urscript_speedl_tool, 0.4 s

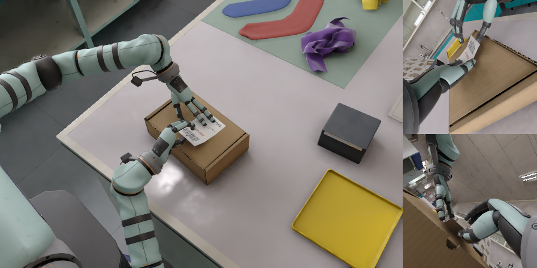R -85 816 580, 63 50 59, 36 -87 35, 24, tips 13 18 105, 18 55 106, 3 55 105. L -97 869 685, 3 100 -2, -78 4 63, 42, tips 58 -73 73, 29 -123 78, 5 -133 79. Base. Camera 924, -5 82 57, 100 6 0

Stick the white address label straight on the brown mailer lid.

speedl(in_tool([0.000, -0.038, -0.056, 0.17, 0.00, 0.01]), a=5) # right
rq_move(193) # right
set_thumb([-0.002, 0.008, -0.001]) # right
set_index([0.000, 0.000, 0.000]) # right
set_middle([0.000, 0.000, 0.000]) # right
speedl(in_tool([-0.001, 0.000, 0.000, 0.00, 0.00, 0.00]), a=5) # left
rq_move(135) # left
set_thumb([0.000, 0.000, 0.000]) # left
set_index([0.003, 0.002, 0.000]) # left
set_middle([0.000, 0.002, 0.003]) # left
set_base([0.000, 0.000, 0.000])
